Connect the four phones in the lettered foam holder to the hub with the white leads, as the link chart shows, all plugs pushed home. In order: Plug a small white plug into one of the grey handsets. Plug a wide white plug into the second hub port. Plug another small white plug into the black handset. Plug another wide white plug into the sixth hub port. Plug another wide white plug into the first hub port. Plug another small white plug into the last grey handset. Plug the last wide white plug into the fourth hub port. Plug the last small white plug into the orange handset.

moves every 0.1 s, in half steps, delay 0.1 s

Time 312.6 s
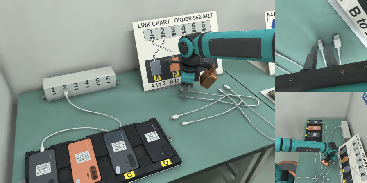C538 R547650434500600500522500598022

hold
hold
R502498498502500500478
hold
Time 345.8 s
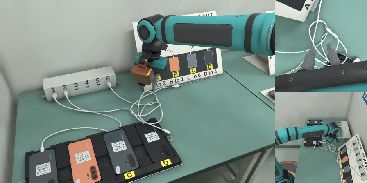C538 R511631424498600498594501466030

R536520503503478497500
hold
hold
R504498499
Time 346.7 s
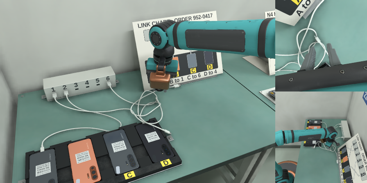C538 R520635423500600500598500481030

R520490414500570500500
R519490413500582500500
R518492414500586500500
R518492418500586500500
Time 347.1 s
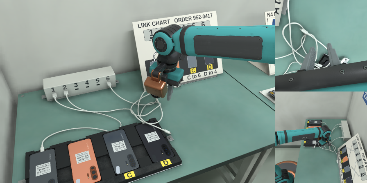C538 R522634410500600500584500446030

R518492420500586500500
R518492420500586503500
R518492419499586502500
R519496415499586502500
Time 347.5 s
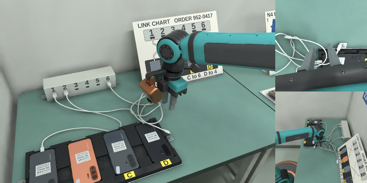C538 R525633397500600501549500413030

R518502411500584500500
R516514423500572500500
R512524441500556500500
R507522467500534502500
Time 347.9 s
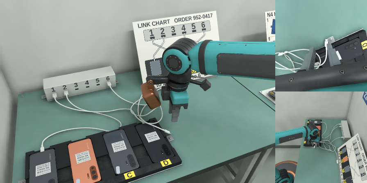C538 R527634384500600501506501400030

R504514482
hold
R502500496498502500500
hold
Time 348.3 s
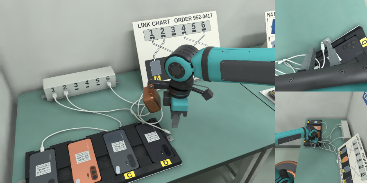C538 R528636381500600501495501400030

hold
hold
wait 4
R496512500497502518490
R492524502490502539500
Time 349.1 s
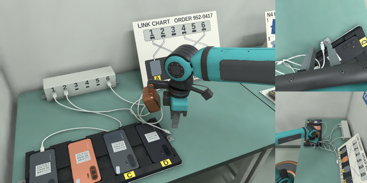C538 R528636381500600500495500400029

R488530503485502555500
R484528501483502561500
R482530499483502559500
R480534499485500553500
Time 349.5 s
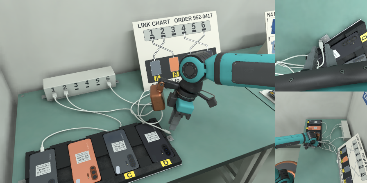C538 R526641381472596492495490401020

R482534499490500536500
R484530499
R490520498
R496510498500500502480
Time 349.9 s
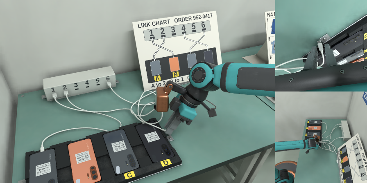C538 R523647381454588486498483401020

hold
hold
hold
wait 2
R494472498502506498500
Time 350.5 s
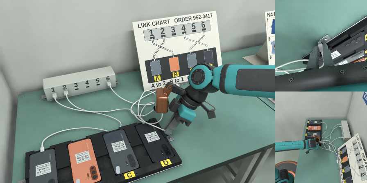C538 R522648381454588486498483401011

R486448500502512494500
R468436499504532486500
R450444500503550478500
R436462500503566470500
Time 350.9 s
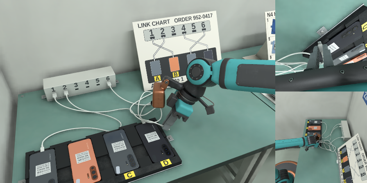C538 R519641381457590491488485402011

R431476500500574465500
R431490499496578464500
R433494495492580464500
R431498494487582464500
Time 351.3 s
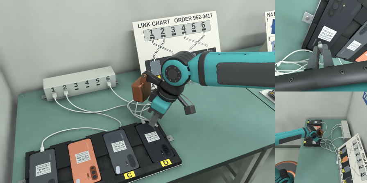C538 R509637381475597505447490415011

R428500492483582466500
R415500499479578468500
R400498506478570473500
R385498530481554482500
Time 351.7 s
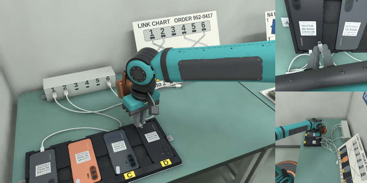C538 R496637381496600502415497448011

R375500557488532489500
R386514567
R410536554
R443548525
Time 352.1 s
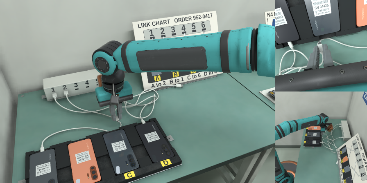C538 R477639389503600495407501464011

R477546500
R496534488
hold
hold
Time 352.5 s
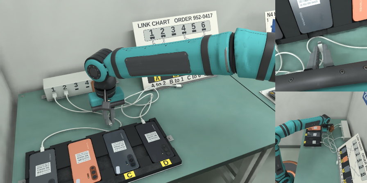C538 R472646390502600495407500465011

hold
hold
hold
hold
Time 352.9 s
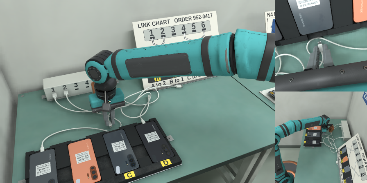C538 R472647390502600495407500464011

hold
R503498497500502500500
R507500488502508501500
R511502476501516503500
R513502471501516503500
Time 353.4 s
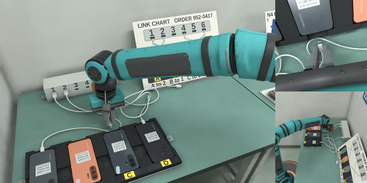C538 R472647389502600495406500466011

R513500473499514502500
R511500478
R509500482
R509498488
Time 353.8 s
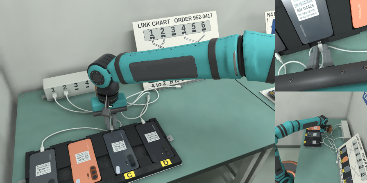C538 R474647385501600495404499473011

hold
R511498497
R511498497501498498500
R509498496501490498500
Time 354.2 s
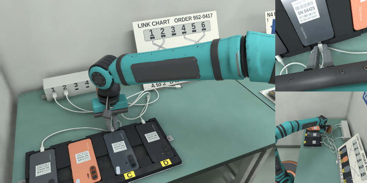C538 R474648384500600496403499474011

R503498495501484498500
R502498492499484498500
R503498490498488499500
R503498491498492499500
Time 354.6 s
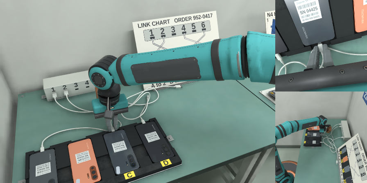C538 R475648384501600496405500468011

hold
hold
hold
R503498491
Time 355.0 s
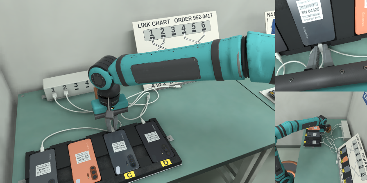C538 R475648384501600496406500465011

R505498487
R506498483
R506498483
hold
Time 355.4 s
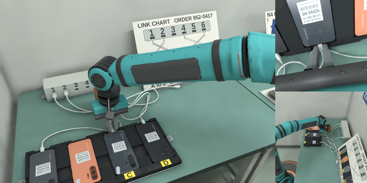C538 R475648383501600497406500465011

hold
R505498493
R503498497
hold
hold
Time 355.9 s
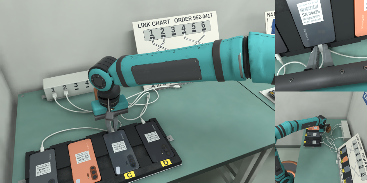C538 R475648383501600497406500465011

R501498496498500499510
hold
hold
hold
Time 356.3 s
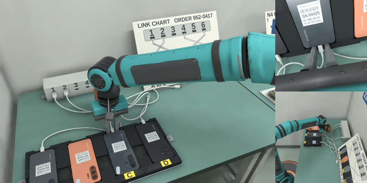C538 R475648382501600496406500465021

R502492501
R503470499
R508444503500502500500
R523414517499510502500
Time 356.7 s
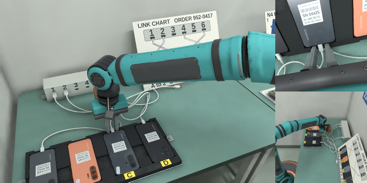C538 R475646382501600496406500465021

R544402536499522504500
R570418561499544510500
R588444579500564515500
R597472589502580517500
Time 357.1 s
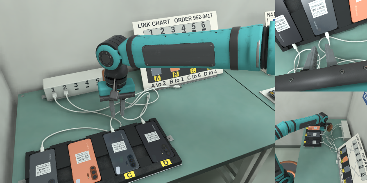C538 R482632389497600495402497480021

R596486588503586519500
R591494586505588518500
R587498581508590517500
R584498580512590516500
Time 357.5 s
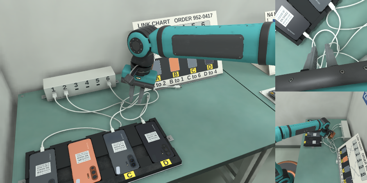C538 R497630403486599500404486526021

R585498581513590514500
R586500583515590513500
R586504587515590512500
R588510593516590510500
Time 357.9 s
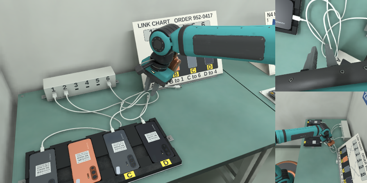C538 R510630416482597515430476568021

R592520602517588508500
R593530608518582505500
R591538609519574503500
R576538596513552501500
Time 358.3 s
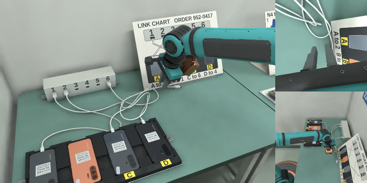C538 R524634433488594531470467590021

R558530574508530500500
R534518545504512499500
R519508523
R507502507
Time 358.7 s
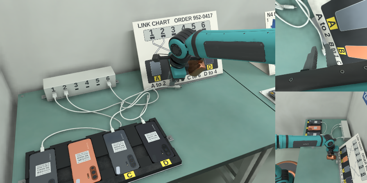C538 R533638444494593536487463592021

hold
hold
hold
R495516503500494500492
R489532508500488500500
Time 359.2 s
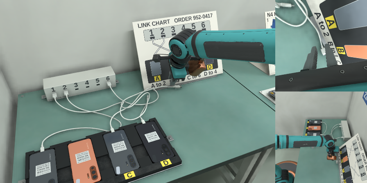C538 R534639445494593537487463592021

R486548514500488500500
R487552516500490500500
R493544515
R496530511
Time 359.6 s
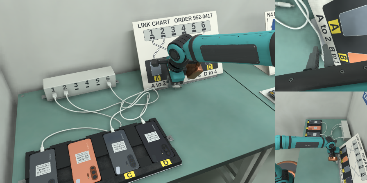C538 R532645447492593536481463591013

R499516506
R500508502502500500487
R502502500
hold
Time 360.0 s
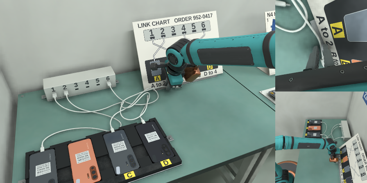C538 R531650449492593536480463591009

R502498498500500500500
R503496497
R506490481500504500500
R510486465500508500500
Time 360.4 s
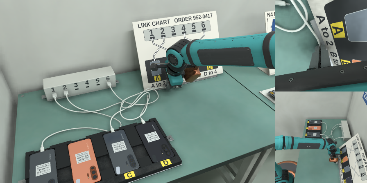C538 R531650449492593536480463591002

R513486448500516500500
R516492440500524500500
R514502446500522500500
R512510457500516500512
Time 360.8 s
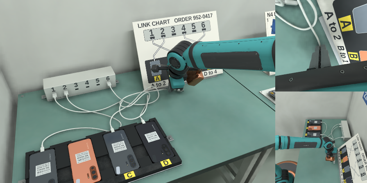C538 R533648441495593537489462592002

R509508473
hold
hold
R502496496498502500520
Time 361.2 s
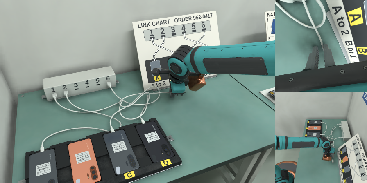C538 R534650436497593538494462592014

R504484494498500498500
R511472489492500493500
R529462492473502476500
R546460497453504457500
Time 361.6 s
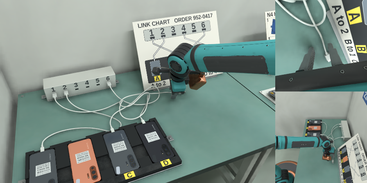C538 R535647436499594535493465593034

R554470504444508448500
R551478508448508451500
R538484506463508466500
hold
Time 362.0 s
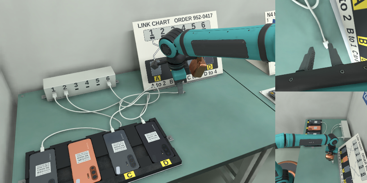C538 R543643436525597509491493599034

hold
hold
hold
hold
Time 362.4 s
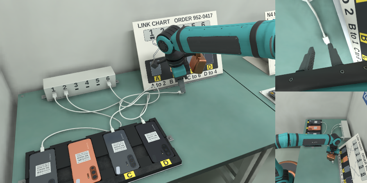C538 R544642436530595502493500600034

hold
R499518514500482500492
R498538526500466500500
R498550526500466500500
R500546516
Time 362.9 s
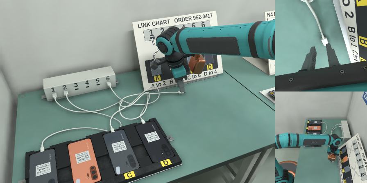C538 R544644438530595504485500599026

R501528504
R502514500501498502474
hold
hold
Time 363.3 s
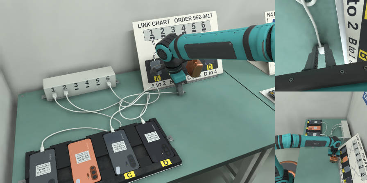C538 R544651440529595507476500597015

R502500499500500500500
hold
hold
R502474499500498500500
R498446500500490500500
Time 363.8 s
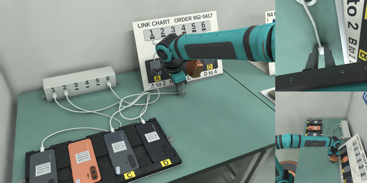C538 R544651440529595507476500597015

R483410496500468500500
R463392490500444500500
R438404485501426498500
R417430482503416499500
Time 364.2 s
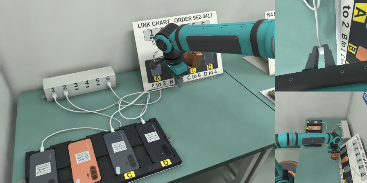C538 R540637440527595513458500591015

R403462478503412499500
R400482476502410501500
R400492474500410500500
R401496474500410500500
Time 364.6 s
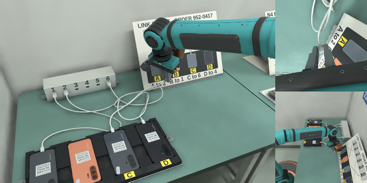C538 R525631437519595525420500560015

R399498473503410501500
R395498472503410501500
R388498469503410501500
R381498465500410502500
